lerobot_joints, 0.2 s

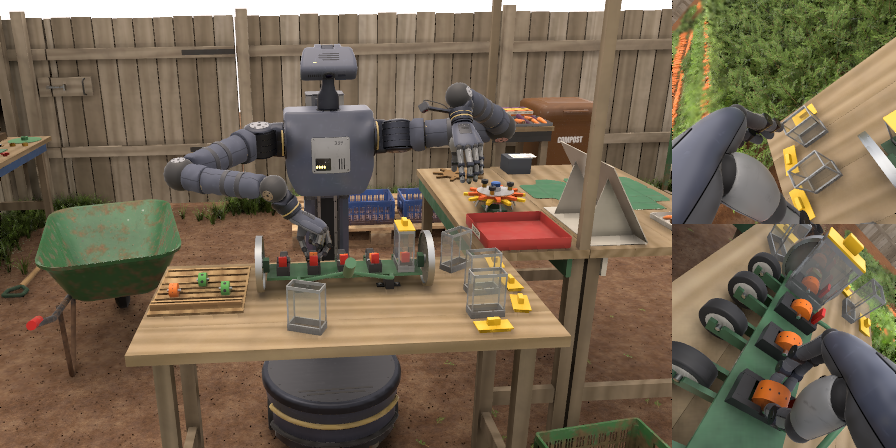R joints 79 46 -86 108 100 -56 -31, 463 -82 99, 0 0 -100, 5 100 0, 17, tips 16 29 124, 24 61 125, 7 61 125, -10 43 56, -22 42 51. L joints 109 76 -78 120 84 -87 42, 466 321 315, 0 0 -100, -100 4 0, 96, tips 15 12 123, 21 -106 124, 4 -106 125, -13 -107 122, -28 -104 102. Torso joints 651. Base. Camera 2091 -179 750, -94 9 -33, 10 99 -1
{"right_j1.pos": 79.5, "right_j2.pos": 46.5, "right_j3.pos": -85.6, "right_j4.pos": 108.2, "right_j5.pos": 100.4, "right_j6.pos": -56.4, "right_j7.pos": -31.3, "right_grip.pos": 18, "right_thumb_x.pos": 16.2, "right_thumb_y.pos": 28.9, "right_thumb_z.pos": 124.0, "right_index_x.pos": 24.1, "right_index_y.pos": 60.9, "right_index_z.pos": 125.2, "right_middle_x.pos": 7.0, "right_middle_y.pos": 60.9, "right_middle_z.pos": 125.0, "right_ring_x.pos": -10.3, "right_ring_y.pos": 43.1, "right_ring_z.pos": 55.9, "right_little_x.pos": -21.9, "right_little_y.pos": 41.5, "right_little_z.pos": 50.6, "left_j1.pos": 109.2, "left_j2.pos": 75.6, "left_j3.pos": -78.1, "left_j4.pos": 120.0, "left_j5.pos": 84.3, "left_j6.pos": -86.9, "left_j7.pos": 42.3, "left_grip.pos": 100, "left_thumb_x.pos": 15.1, "left_thumb_y.pos": 12.0, "left_thumb_z.pos": 123.1, "left_index_x.pos": 21.1, "left_index_y.pos": -105.7, "left_index_z.pos": 124.2, "left_middle_x.pos": 4.0, "left_middle_y.pos": -106.2, "left_middle_z.pos": 125.3, "left_ring_x.pos": -12.5, "left_ring_y.pos": -106.9, "left_ring_z.pos": 121.5, "left_little_x.pos": -28.1, "left_little_y.pos": -104.4, "left_little_z.pos": 102.2, "t1.pos": 650.8, "forward.pos": 0.0, "left.pos": 0.0, "turn_left.pos": 0.0}

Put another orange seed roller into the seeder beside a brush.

{"right_j1.pos": 78.9, "right_j2.pos": 46.4, "right_j3.pos": -85.7, "right_j4.pos": 108.1, "right_j5.pos": 100.0, "right_j6.pos": -56.0, "right_j7.pos": -31.5, "right_grip.pos": 3, "right_thumb_x.pos": 18.3, "right_thumb_y.pos": 46.0, "right_thumb_z.pos": 119.0, "right_index_x.pos": 22.6, "right_index_y.pos": 52.7, "right_index_z.pos": 122.4, "right_middle_x.pos": 5.9, "right_middle_y.pos": 53.5, "right_middle_z.pos": 121.7, "right_ring_x.pos": -10.4, "right_ring_y.pos": 43.3, "right_ring_z.pos": 55.8, "right_little_x.pos": -21.1, "right_little_y.pos": 40.7, "right_little_z.pos": 51.4, "left_j1.pos": 109.2, "left_j2.pos": 75.6, "left_j3.pos": -78.1, "left_j4.pos": 120.0, "left_j5.pos": 84.3, "left_j6.pos": -86.9, "left_j7.pos": 42.3, "left_grip.pos": 100, "left_thumb_x.pos": 15.1, "left_thumb_y.pos": 12.0, "left_thumb_z.pos": 123.1, "left_index_x.pos": 21.1, "left_index_y.pos": -105.7, "left_index_z.pos": 124.2, "left_middle_x.pos": 4.0, "left_middle_y.pos": -106.2, "left_middle_z.pos": 125.3, "left_ring_x.pos": -12.5, "left_ring_y.pos": -106.9, "left_ring_z.pos": 121.5, "left_little_x.pos": -28.1, "left_little_y.pos": -104.4, "left_little_z.pos": 102.2, "t1.pos": 650.9, "forward.pos": 0.0, "left.pos": 0.0, "turn_left.pos": 0.0}
